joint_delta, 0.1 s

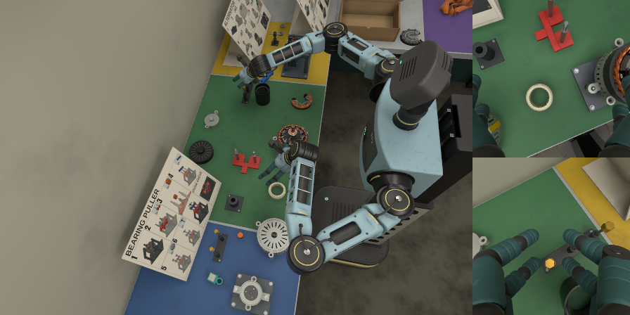R joints 81 52 -87 85 -131 71 -17, 646 -367 144, 52 -33 -79, -54 -84 0, 25, tips 19 -21 131, 19 21 131, -19 21 131, -19 -21 131. L joints 92 46 -90 135 -114 78 -23, 414 66 186, 42 -20 -88, -42 -91 0, 112, tips 18 80 122, 19 -80 123, -19 -80 122, -19 80 123. Torso joints 707. Base. Camera 333 563 1198, 21 -43 -88, -97 -22 -12

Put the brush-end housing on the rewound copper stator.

R500500500500500500500501t500500500i500500500m500500500r500500500 L479617486493568479345500t500501501i500499500m500500501r500500500 B500500500
